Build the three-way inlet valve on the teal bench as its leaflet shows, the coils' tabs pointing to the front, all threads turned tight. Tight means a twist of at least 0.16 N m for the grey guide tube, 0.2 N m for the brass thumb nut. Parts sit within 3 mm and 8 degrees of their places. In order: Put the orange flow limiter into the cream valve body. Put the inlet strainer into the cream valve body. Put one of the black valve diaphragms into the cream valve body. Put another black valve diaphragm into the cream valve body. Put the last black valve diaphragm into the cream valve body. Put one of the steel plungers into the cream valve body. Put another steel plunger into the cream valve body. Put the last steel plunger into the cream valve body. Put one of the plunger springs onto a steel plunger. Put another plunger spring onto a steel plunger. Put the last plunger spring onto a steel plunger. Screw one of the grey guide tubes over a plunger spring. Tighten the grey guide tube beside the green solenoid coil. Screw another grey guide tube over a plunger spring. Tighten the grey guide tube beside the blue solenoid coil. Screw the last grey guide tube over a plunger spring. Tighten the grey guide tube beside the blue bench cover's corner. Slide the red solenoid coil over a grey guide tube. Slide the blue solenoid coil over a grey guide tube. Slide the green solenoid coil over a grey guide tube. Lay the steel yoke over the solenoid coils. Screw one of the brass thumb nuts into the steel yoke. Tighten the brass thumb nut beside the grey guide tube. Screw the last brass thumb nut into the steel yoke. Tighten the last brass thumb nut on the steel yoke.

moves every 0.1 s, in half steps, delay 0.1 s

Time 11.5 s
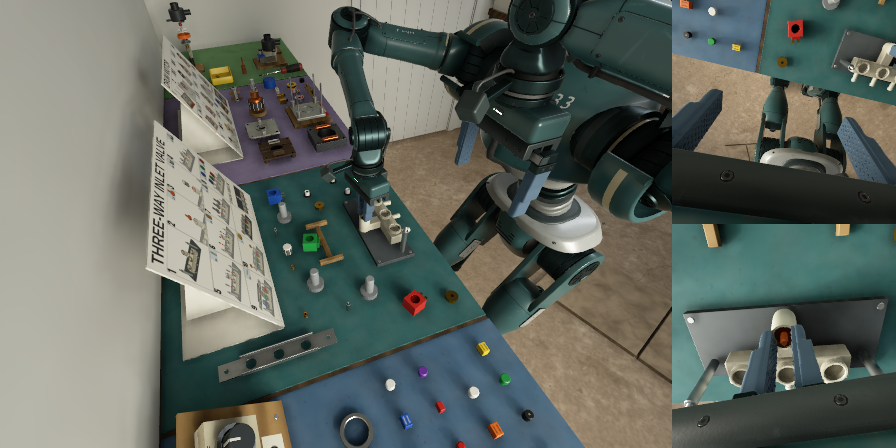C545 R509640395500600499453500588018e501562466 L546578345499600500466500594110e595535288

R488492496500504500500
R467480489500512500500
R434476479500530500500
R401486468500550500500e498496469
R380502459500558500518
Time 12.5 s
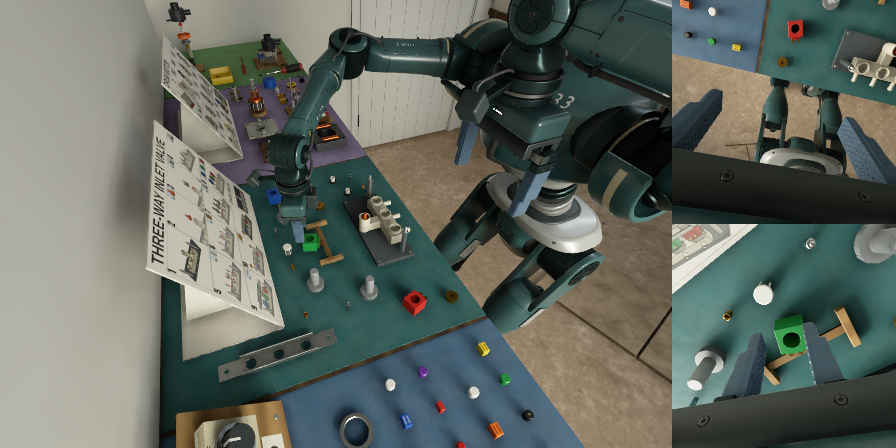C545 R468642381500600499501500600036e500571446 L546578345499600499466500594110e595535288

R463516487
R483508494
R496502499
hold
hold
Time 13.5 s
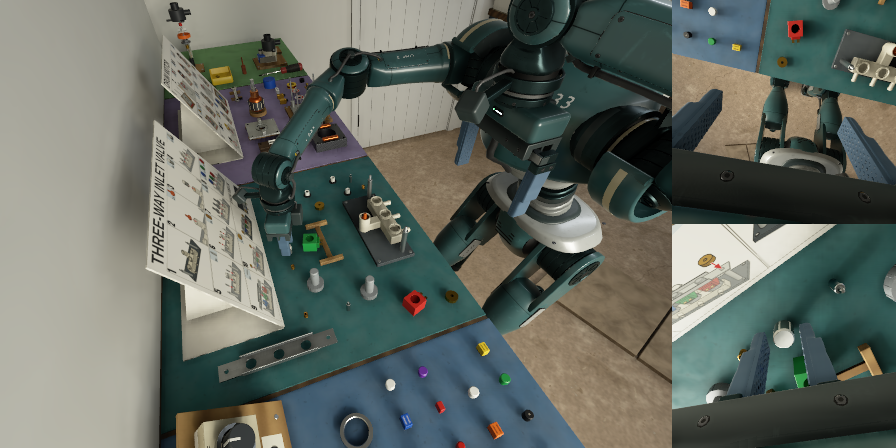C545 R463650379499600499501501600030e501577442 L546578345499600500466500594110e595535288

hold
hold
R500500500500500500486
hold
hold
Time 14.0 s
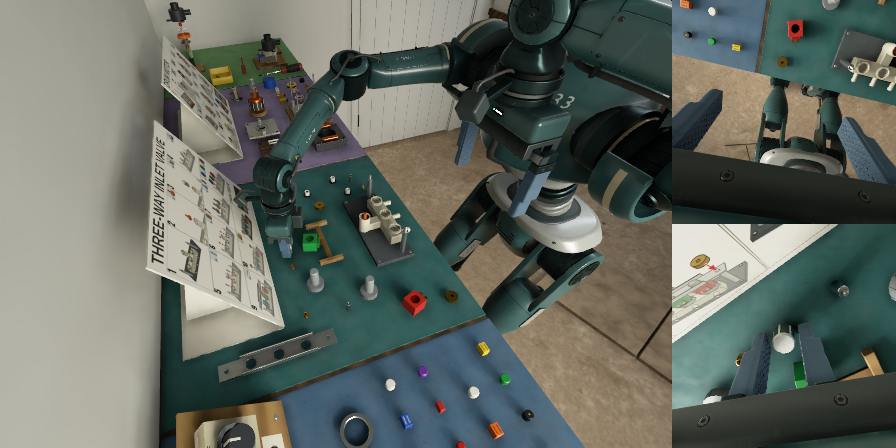C545 R463651379499600499501501600019e501577442 L546578345499600500466500594110e595535288

hold
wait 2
R510476503
R525450510
R548426517
R571418524500496500500e500432559
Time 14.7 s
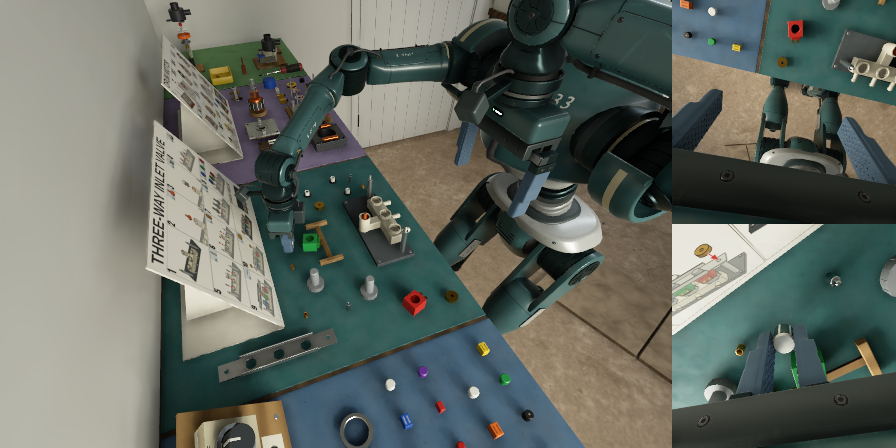C545 R467644380499600499501501600019e500571448 L546578345499600500466500594110e595535288

R589424530500490500500e505430563
R598440536500482498500
R608462537500466498500
R614482538500450498500
R608498535502442498500
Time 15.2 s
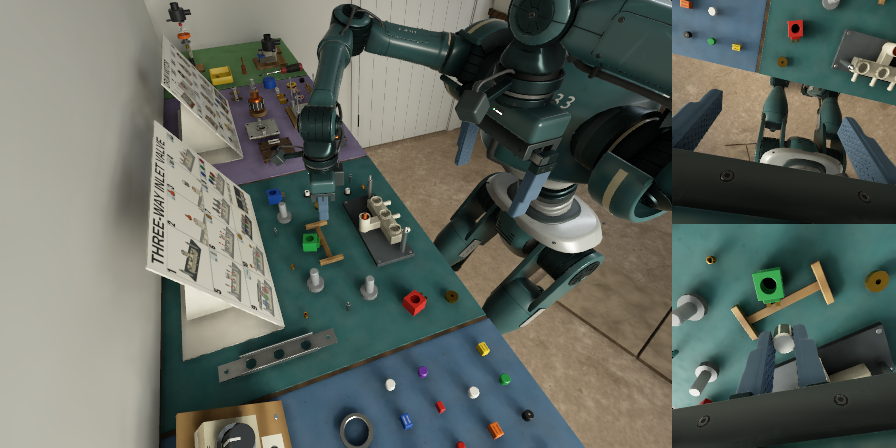C545 R491629389498600498482501598019e502558464 L546578345499600500466500594110e595535288

R595510531502446498500
R566522521502466498500e502498516
R535528511500486498500
R514520504
hold
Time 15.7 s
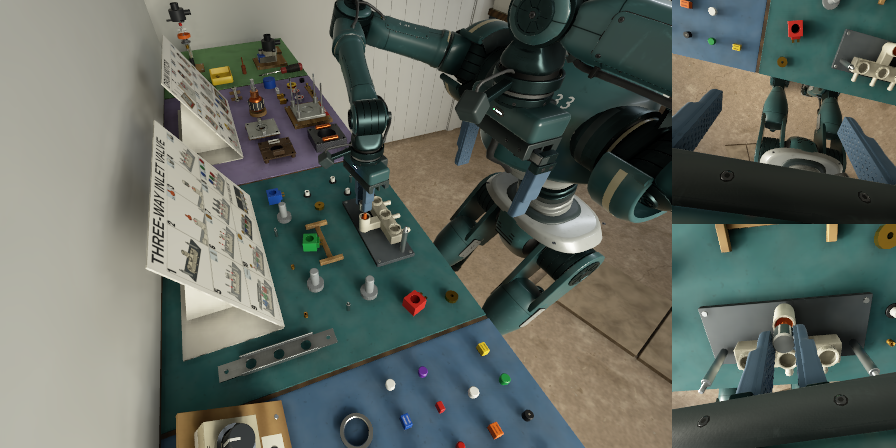C545 R509633395499600499453500588019e502558467 L546578345499600500466500594110e595535288

hold
hold
R500508500
R500518500500502502500
R500526500
R500530500
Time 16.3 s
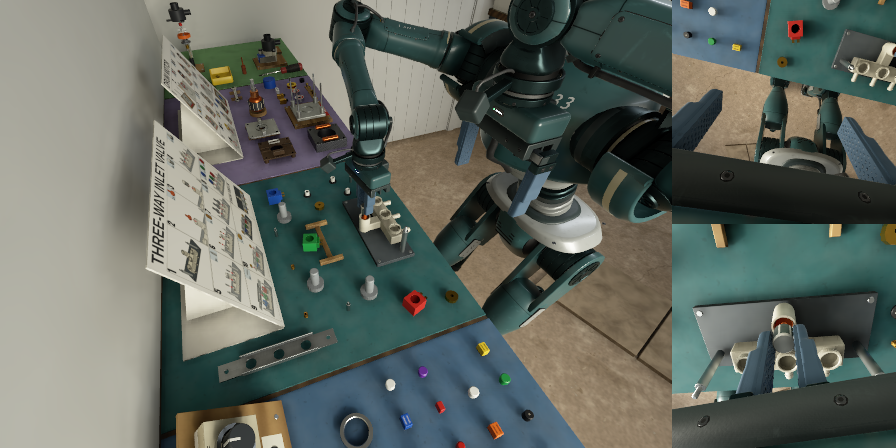C545 R509636395499600499454500589019e502560467 L546578345499600500466500594110e595535288

R500524500
R500516500
hold
hold
hold
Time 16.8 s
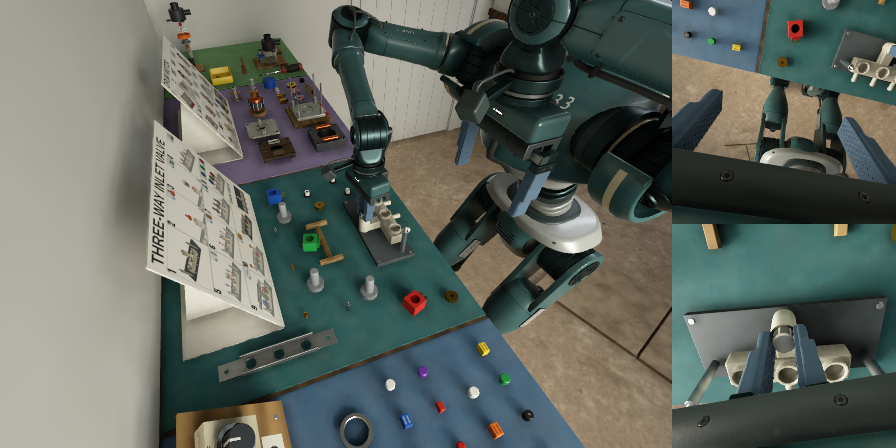C545 R509640395498600499454500589019e501562466 L546578345499600500466500594110e595535288

R502502500500500500511
hold
hold
hold
R498488502
R491464505
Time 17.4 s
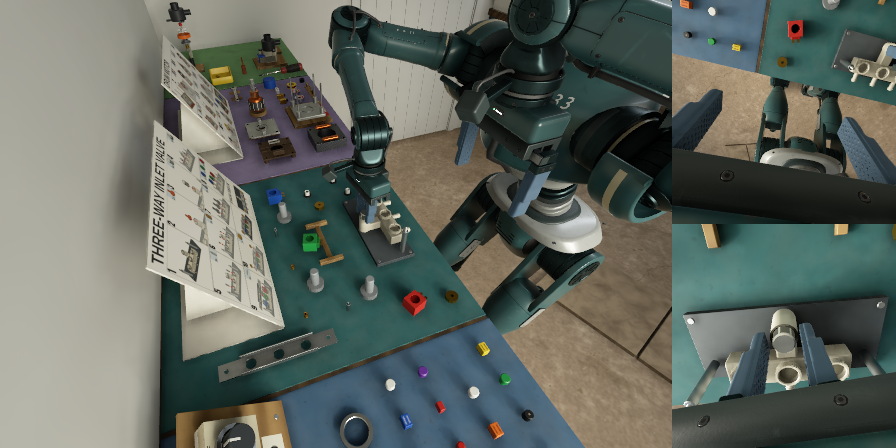C545 R509640395498600499454500589030e501561467 L546578345499600500466500594110e595535288

R477458519500506500500
R456476540500516500500
R442502557500524498497
R432518565500528498500e512508558
R430526567500528500500
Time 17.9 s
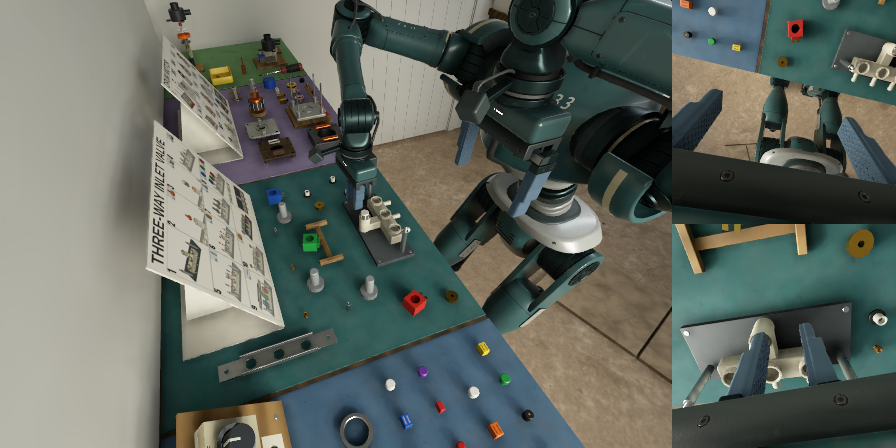C545 R500635404499600499465501594027e504561478 L546578345499600500466500594110e595535288

R428526567500528502500
R430528567502528500500
R430528567502528500500
R433526561500524500500
R440524556500522500500
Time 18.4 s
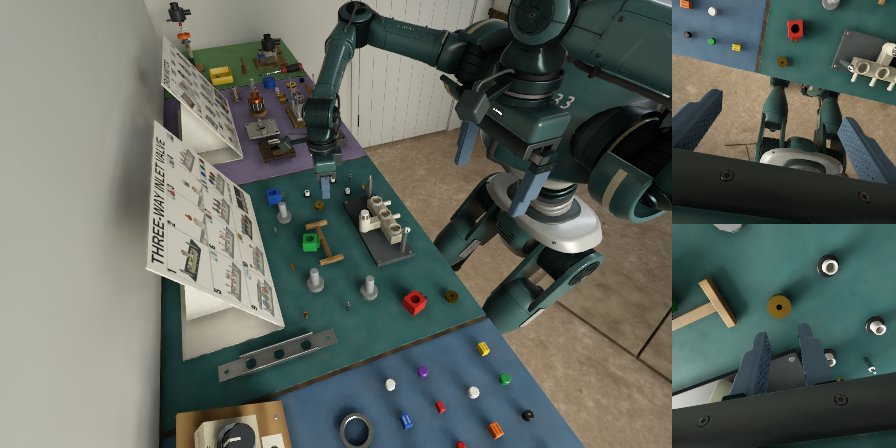C545 R481642421499600499489501599027e507566490 L546578345499600500466500594110e595535288

R453520546500518500500
R467514532500514500500
R481508518
R493502507
R498500502502502502500
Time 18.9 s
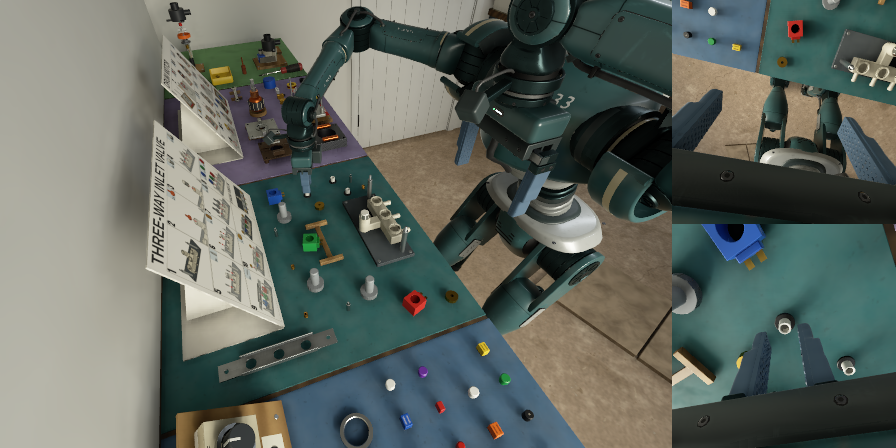C545 R472646430500600499501501600027e508568492 L546578345499600500466500594110e595535288

hold
R500500498500500500500
R500506498500498500497
R500518498
R500526498500500500500e495504491
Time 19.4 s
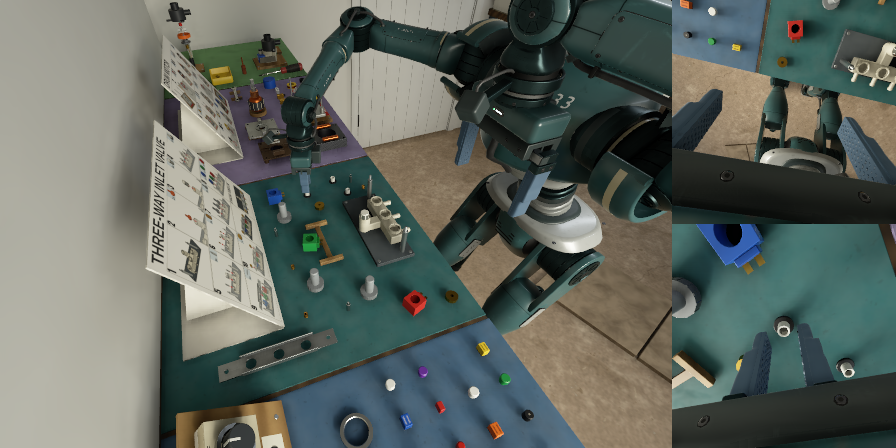C545 R471646430499600499502501600024e507569492 L546578345499600500466500594110e595535288

R500524500
R500516500
hold
hold
R500500500
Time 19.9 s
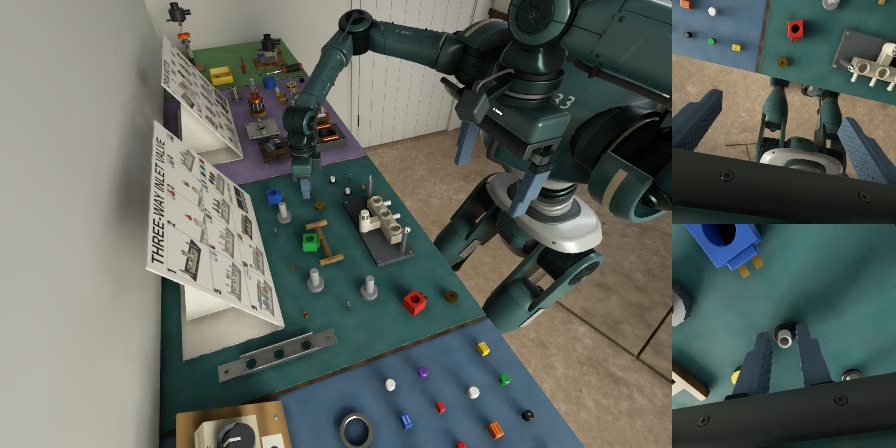C545 R471651429499600499502501600024e507570491 L546578345499600500466500594110e595535288

R500500500500500500486
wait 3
R500500500500500500497
hold
hold
R511482491500498500500
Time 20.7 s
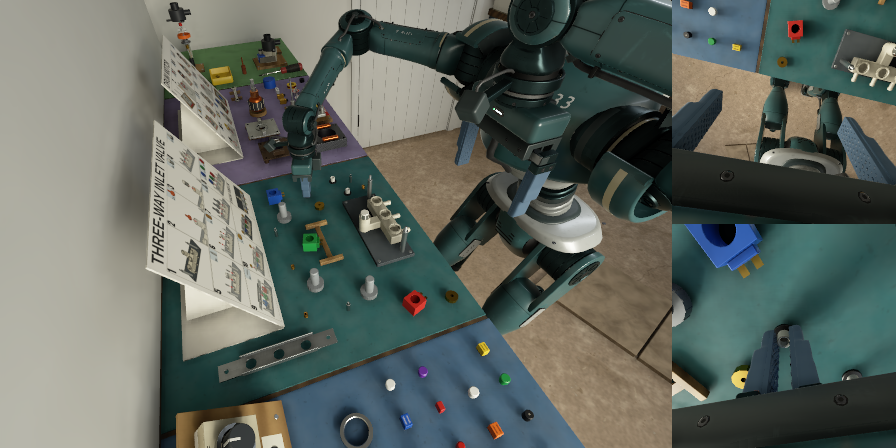C545 R471651429499600499502501600012e507570491 L546578345499600500466500594110e595535288

R525466479500492500500
R543460464500482500500
R559464452500470500500
R570466443500464500500
R575466440500464500500
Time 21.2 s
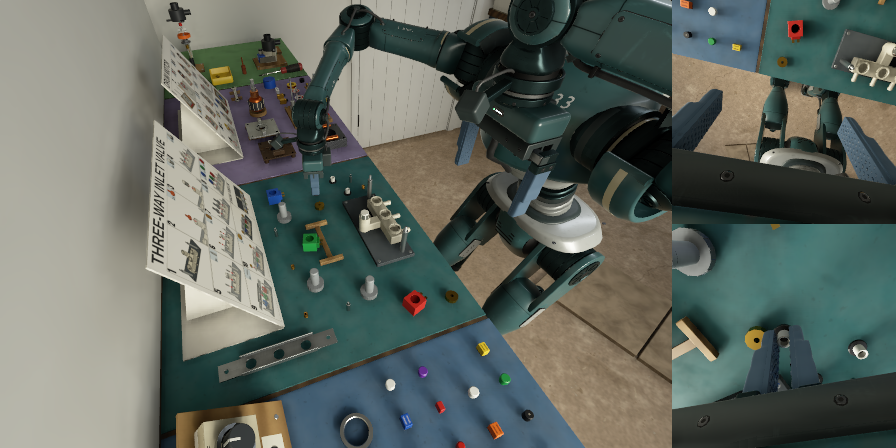C545 R482643422499600499486501599012e507565489 L546578345499600500466500594110e595535288

R579466436500464498500e489472460
R581466437500464498500
R579466436500464500500
R579466436500464500500
R579466436500464500500
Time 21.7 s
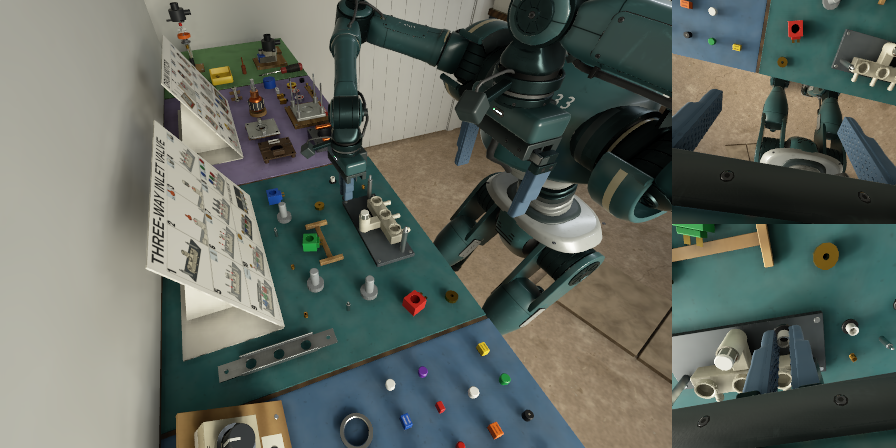C545 R502634405499600499455500589012e504559477 L546578345499600500466500594110e595535288

R579466436500464498500
R575472440498464498500e497474433
R570484445498466500500e499480433
R557514455500474500500
R543542468500484500500
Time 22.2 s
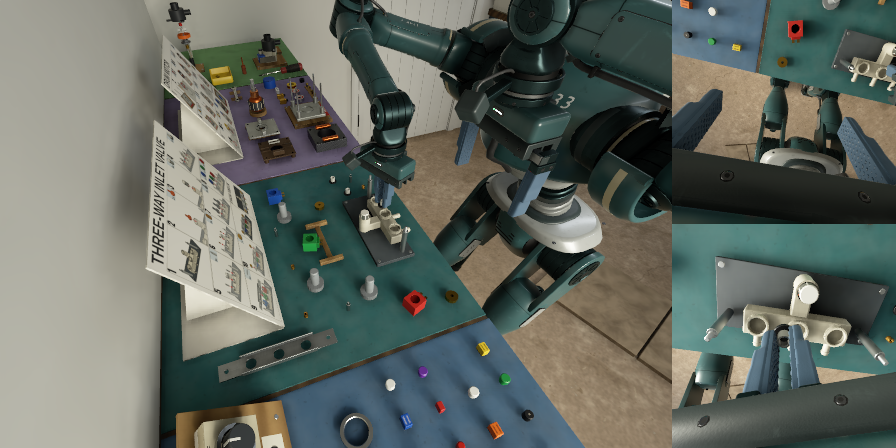C545 R522628391499600499429499571012e503555459 L546578345499600500466500594110e595535288

R523552483
R509544495
R500526500
R500508500500498498500
hold
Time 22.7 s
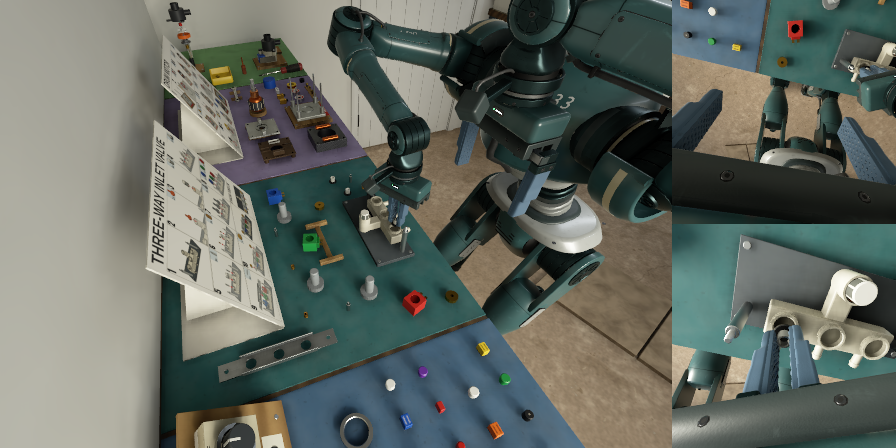C545 R526638387499600500426500567012e501559454 L546578345499600500466500594110e595535288

R500500500500500500500
hold
hold
R498506500
R498514500
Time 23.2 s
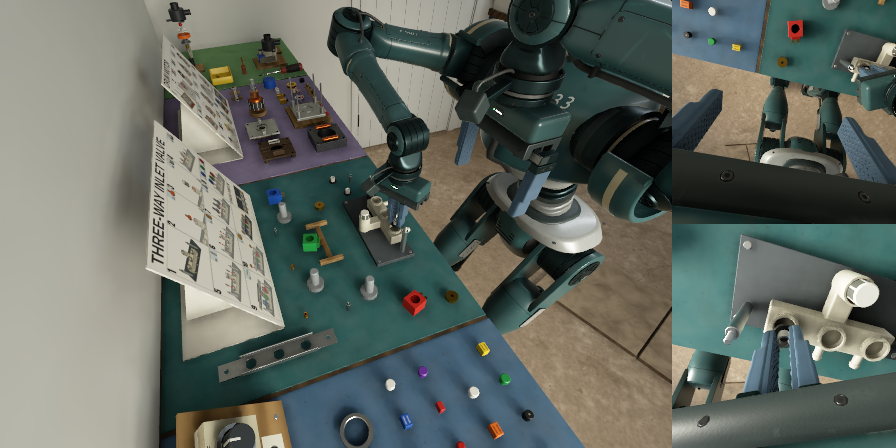C545 R526638387499600500426500567012e501560454 L546578345499600500466500594110e595535288

R500518500
R500518500
R500514500
R500510500
hold
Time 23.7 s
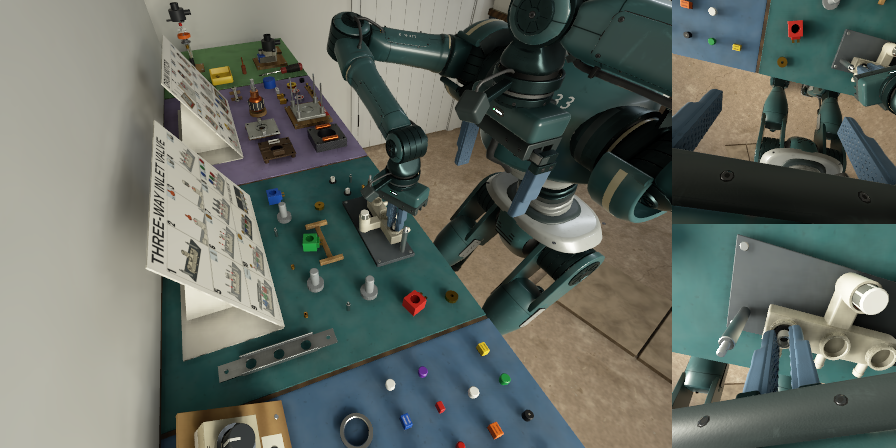C545 R526642387499600500426500567012e501562453 L546578345499600500466500594110e595535288

hold
hold
R500500500500500498512
hold
R500500500500500500500
hold
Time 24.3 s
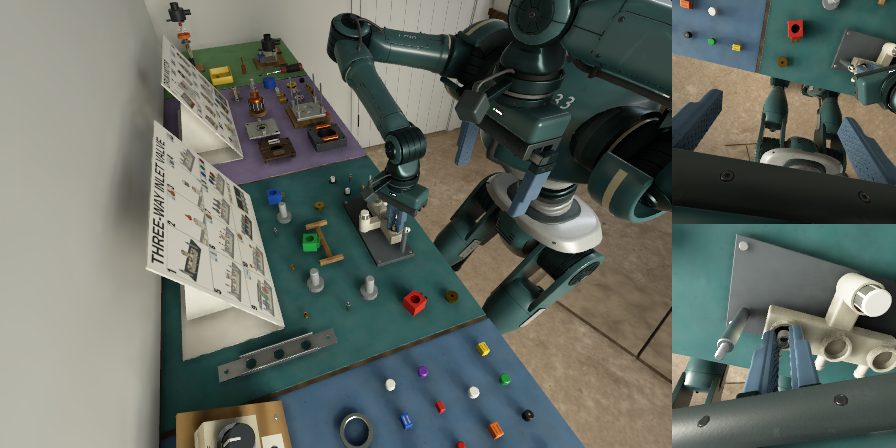C545 R526642387500600500426500567012e501562453 L546578345499600500466500594110e595535288

hold
hold
hold
hold
R495490507
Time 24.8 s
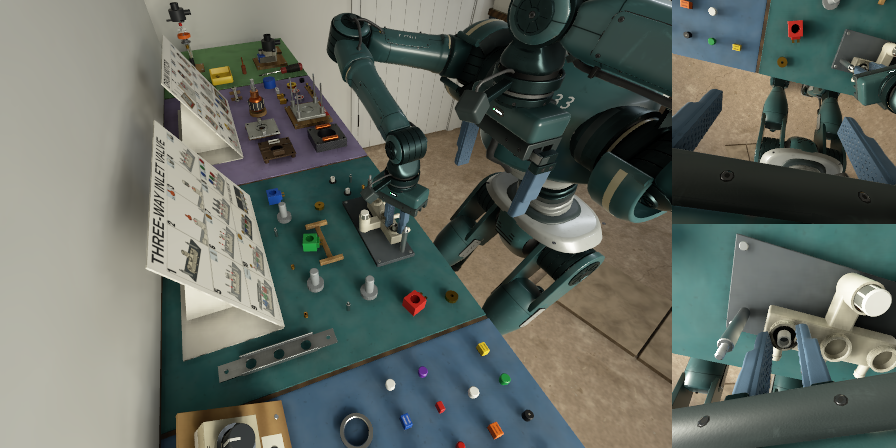C545 R526642387500600500426500567024e501562453 L546578345499600500466500594110e595535288

R487470518500502500500
R477466537500512500500
R464480556500526500500
R454496572500536500504e510490586
R446504585500540500500
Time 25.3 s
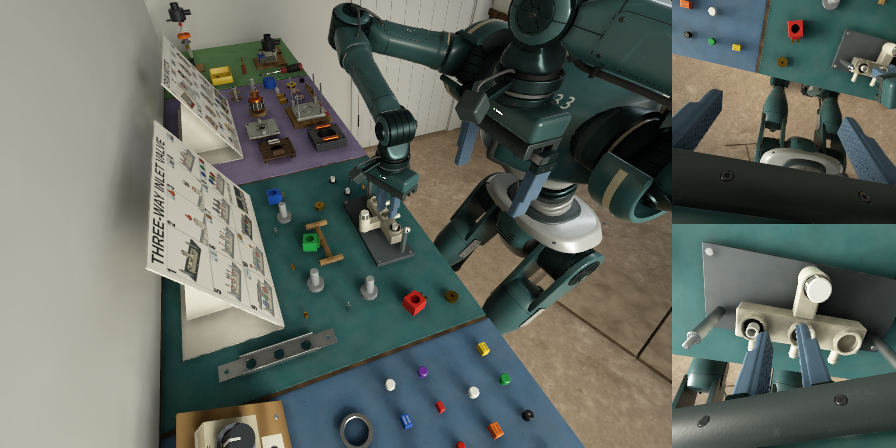C545 R519637398500600499438500578025e502559468 L546578345499600500466500594110e595535288

R443508589500538500500
R441510593500538500500
R441508593500540500500
R441508593502540500500e538512588
R441508593502540500500e541514580
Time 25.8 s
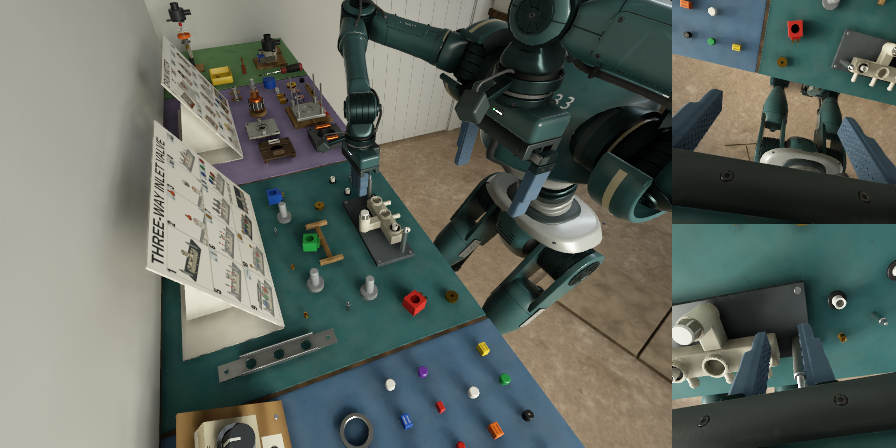C545 R504639422500600499469501595028e510562494 L546578345499600500466500594110e595535288

R443508591502538500500e542514573
R448510586500538500500e542514562
R454514570500536502500
R464520554502528502500
R477528537
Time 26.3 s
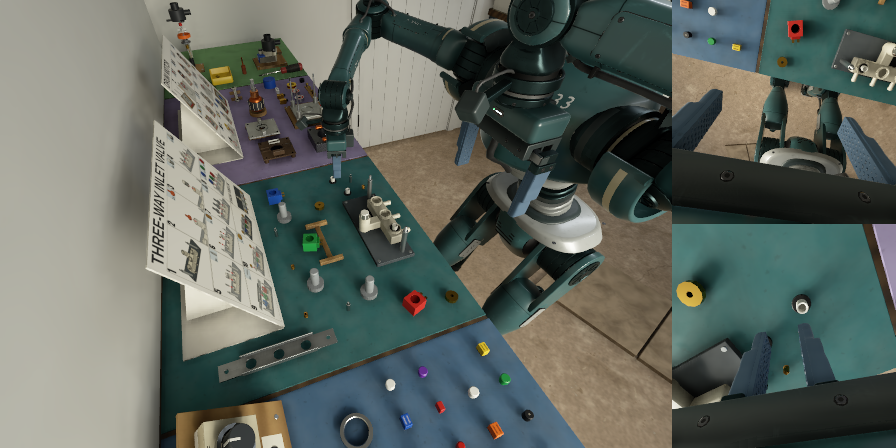C545 R491642442499600499500501600028e519567509 L546578345499600500466500594110e595535288

R487526520
R495514507500500500500
hold
R500500500
R500500500
R500506500500500500496
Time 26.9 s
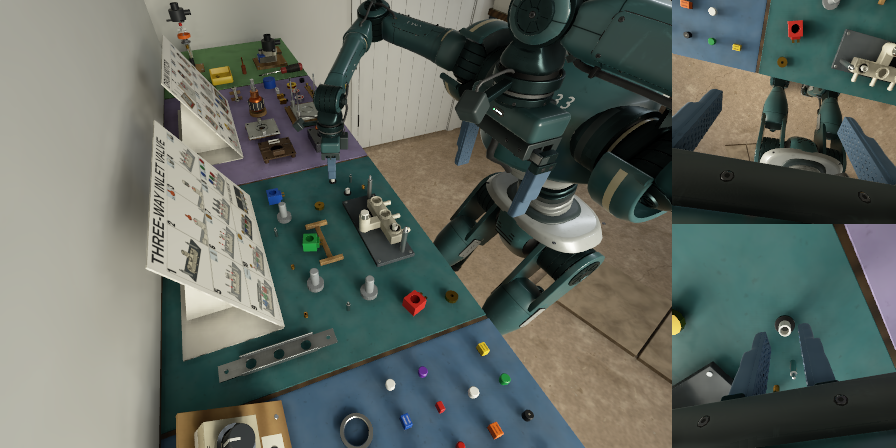C545 R489646444499600499502501600028e520568510 L546578345499600500466500594110e595535288

R500518500
R500526500
R500526500
R500518500
hold
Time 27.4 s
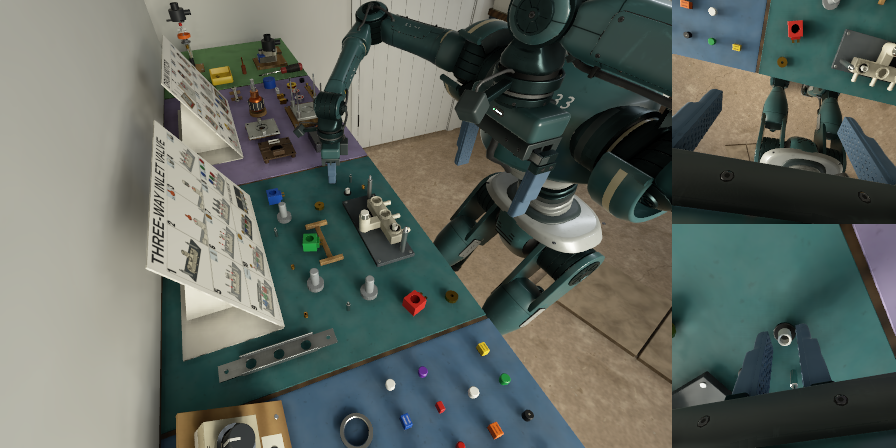C545 R489651444499600499502501600024e519570509 L546578345499600500466500594110e595535288

hold
hold
R500500500500500500486
hold
hold
hold
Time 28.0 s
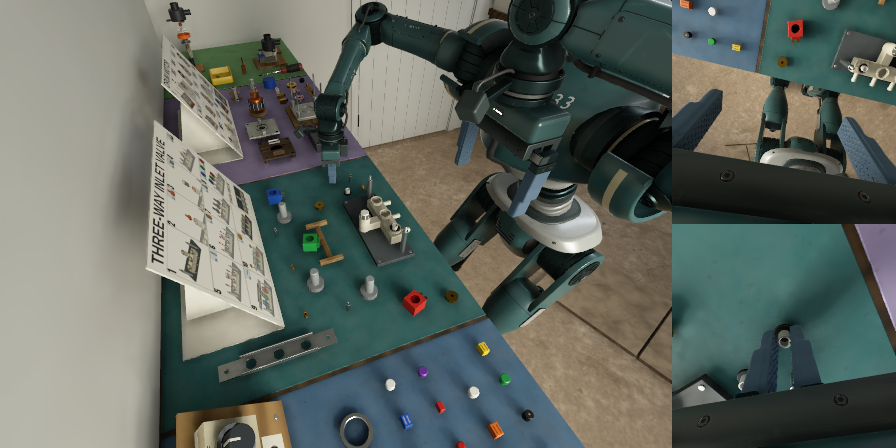C545 R489651444499600499502501600012e519570509 L546578345499600500466500594110e595535288

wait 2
R500482488500498500497
R500464472500494500500
R499456445500484500500
R502458428500474500500
R512458417500468500500e464468440
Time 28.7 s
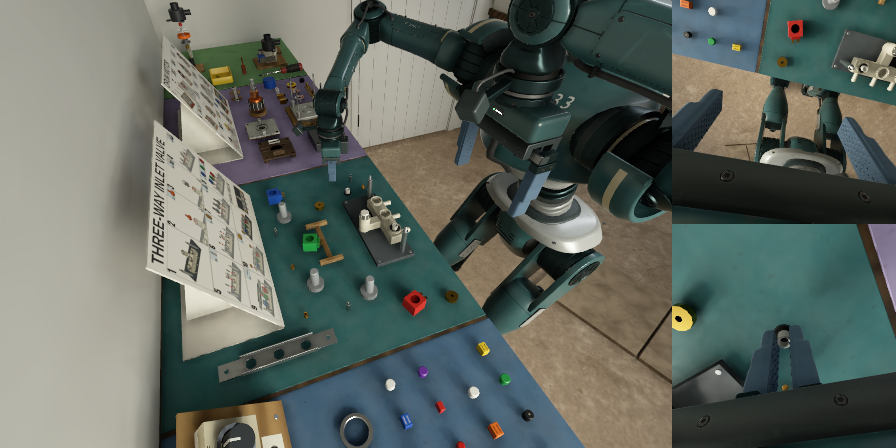C545 R489644437499600499494501600012e514566502 L546578345499600500466500594110e595535288

R525458419500466500500
R548462430500470500500
R567464441500472500500
R581468453500474500500
R586474459500476500500
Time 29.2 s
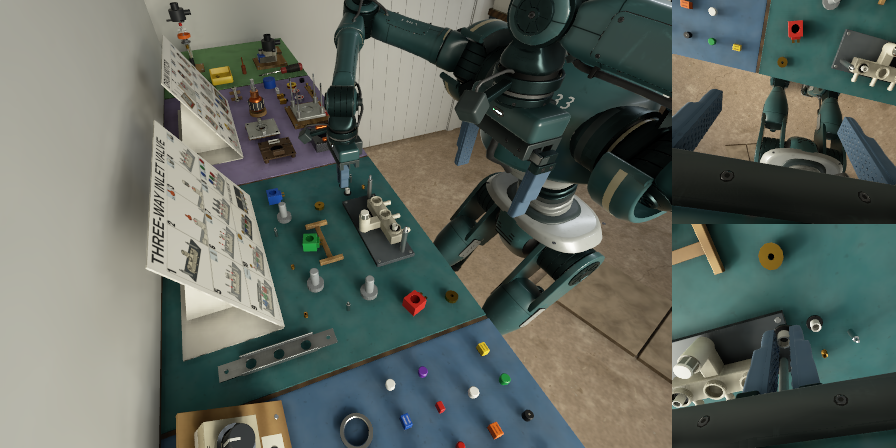C545 R500634418499600500467500594012e508560490 L546578345499600500466500594110e595535288

R584492465498480498500e489484464
R571512471498482498500e487492462
R543528484
R517534494500496500500
R504522501
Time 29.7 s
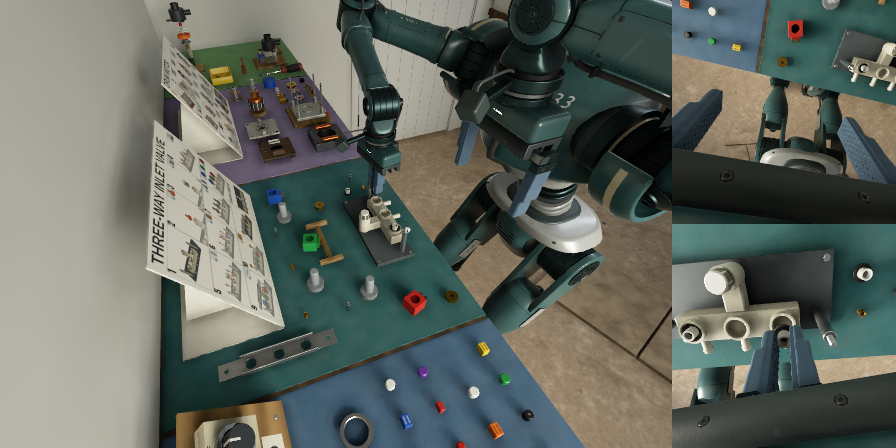C545 R517636412499600499453500588012e506559482 L546578344499600500466500594110e595535288

hold
R500500500
hold
R498502500
R498508500
R500516500500500498500
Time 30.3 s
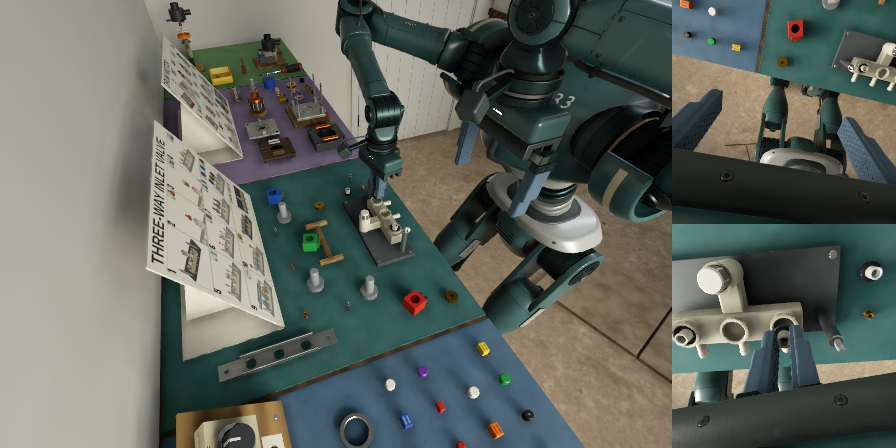C545 R517638412499600499453500588012e505560482 L546578345499600500466500594110e595535288

R500518500
R500518500
R500514500
R500510500
R500506500
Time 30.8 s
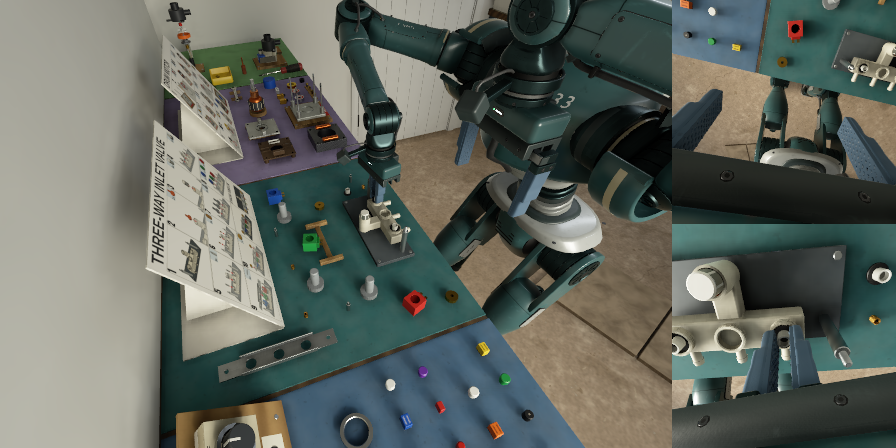C545 R517642412500600499453501588012e504562481 L546578345499600500466500594110e595535288

hold
hold
R500500500
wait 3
R500500500500500500512 L478526499500496500460
L456552496500492500460
L440574496500488500460
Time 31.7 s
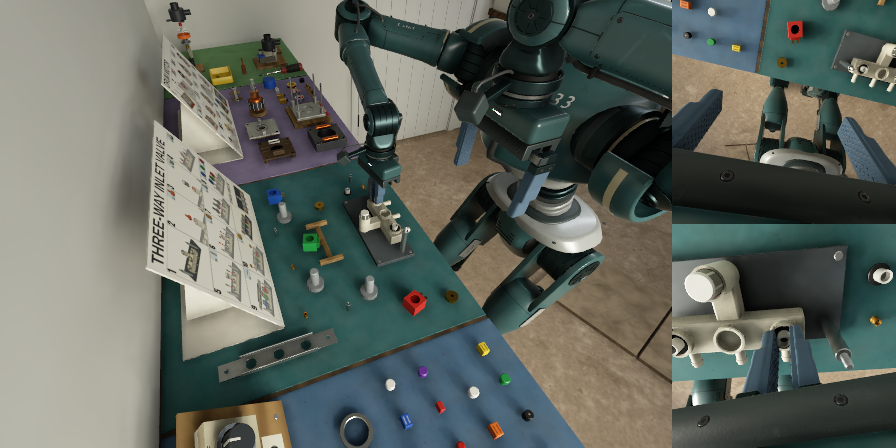C545 R517642412500600499453500588018e504562481 L543581344499600499465500594104e592537288

R498496500 L432582495500486500460e453520508
R500472500 L428586494500486500460e448522511
R497444504500502500500 L428586494500486500460e448526511
R481426520500514500500 L428586494500486502460e448530513
R462430541500530500500 L428586494500484502460e445532517
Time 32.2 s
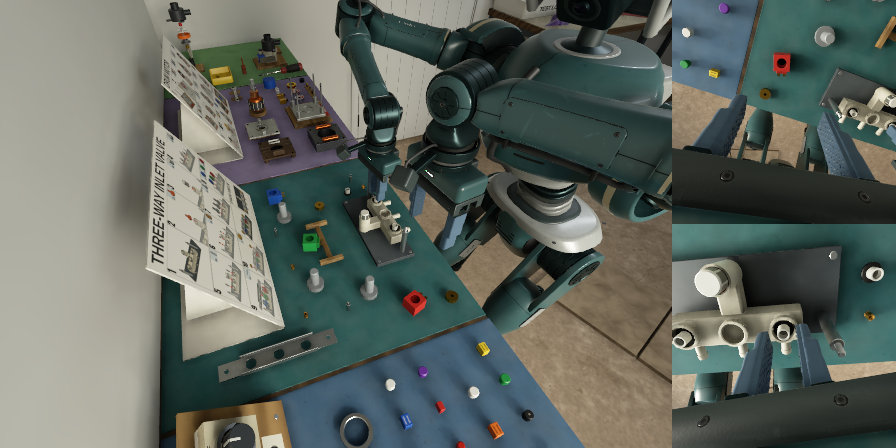C545 R517635412500600500454500589024e507557485 L526602343500600499454501589059e579543291

R441476564500548500500 L428586496500484502467e445536519
R431530577500558500504 L428586496500486502500e445540521
R438568572500554500500 L426586494502486502500e446542525
R452578556500542500500 L428586494502486500500
R474568531502522500500 L436586493500486500500
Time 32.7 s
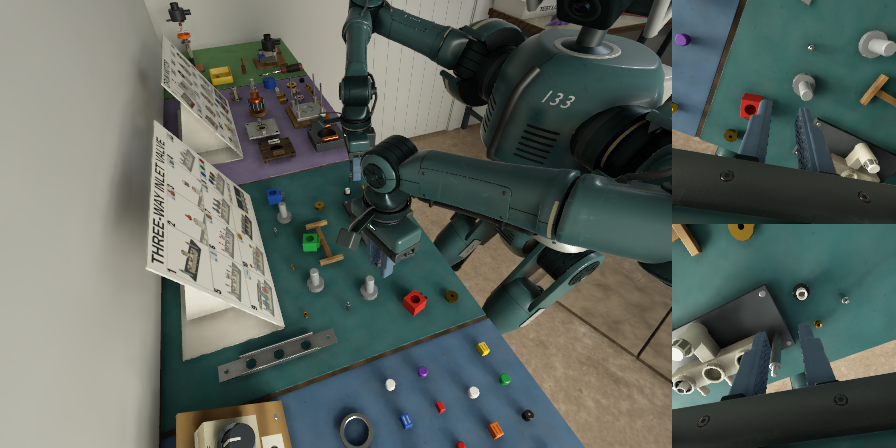C545 R502637428500600499495501600028e514563501 L507625341500600500443500582022e564554297

R488550512 L444584494500488502500
R498526502 L464570495
L482552498
R502500500 L494528499
hold
